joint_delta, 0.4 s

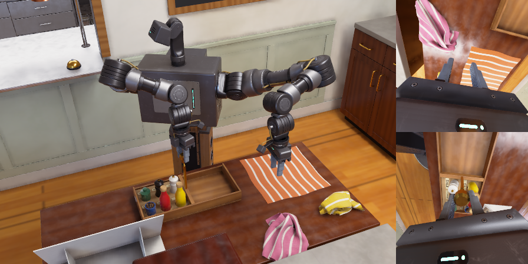R joints 123 -12 -104 108 -60 24 -106, 361 74 230, 0 0 -100, 65 76 0, 32. L joints 146 61 -143 122 -76 20 81, 401 451 242, 0 0 -100, -87 -49 0, 40. Torso joints 765. Base. Camera 1634 423 1272, -80 -18 -57, -19 98 -4

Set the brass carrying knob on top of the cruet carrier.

R494498496500501493500468 L500500500501500500500500 B500500500
